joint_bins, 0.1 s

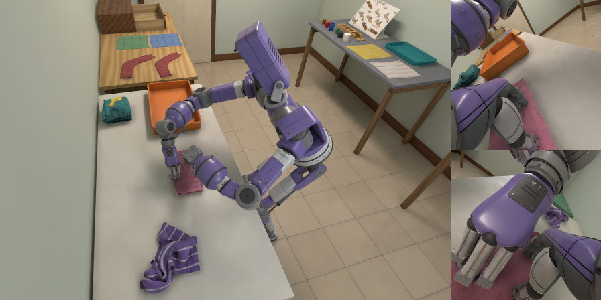R joints 99 25 -72 75 95 -66 -49, 561 -6 25, 0 0 -100, 0 100 0, 59, tips 15 10 124, 21 84 125, 4 84 125, -13 84 122. L joints 89 30 -65 99 82 -68 -32, 476 -12 24, 0 0 -100, 0 100 0, 58, tips 15 -10 124, 21 -83 126, 4 -83 125, -13 -84 121. Torso joints 343. Base. Camera 619 855 1034, -23 -66 -71, -96 28 5

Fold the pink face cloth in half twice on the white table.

128 128 128 128 128 128 128 156 128 128 128 128 128 128 128 128 128 128 128 128 127 128 128 127 128 129 127 154 128 128 128 128 128 128 128 128 128 128 128 128 128 128 128 128
